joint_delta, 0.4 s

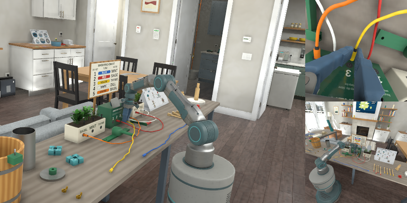R joints 26 56 58 5 61 -31, 705 -304 47, 10 4 -99, -5 100 3, 10. Torso joints 57. Base. Camera -337 1434 743, 42 -87 -25, -88 -45 11

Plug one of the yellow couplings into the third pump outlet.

R495526446495534514491 B500500500
